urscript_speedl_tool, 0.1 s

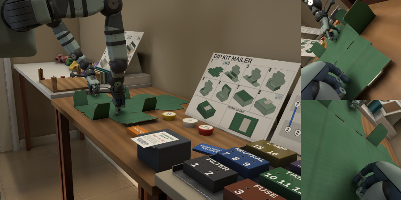R -144 397 1316, 1 100 1, 5 -1 100, 29, tips 13 11 90, 13 68 91, 6 37 62, -9 34 55. L -305 395 1616, 7 99 -12, -55 14 82, 29, tips 13 -11 91, 13 -68 91, 5 -37 62, -9 -33 55. Base. Camera 1198, 0 25 97, 100 0 0

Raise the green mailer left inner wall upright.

speedl(in_tool([0.000, 0.000, 0.000, 0.00, 0.00, 0.00]), a=5) # right
rq_move(163) # right
set_thumb([0.000, 0.000, 0.000]) # right
set_index([0.000, 0.000, 0.000]) # right
set_middle([0.000, 0.000, 0.000]) # right
set_ring([0.000, 0.000, 0.000]) # right
speedl(in_tool([-0.001, -0.044, 0.009, 0.00, 0.00, 0.00]), a=5) # left
rq_move(163) # left
set_thumb([0.000, 0.000, 0.000]) # left
set_index([0.000, 0.000, 0.000]) # left
set_middle([0.000, 0.000, 0.000]) # left
set_ring([0.000, 0.000, 0.000]) # left
set_base([0.000, 0.000, 0.00])
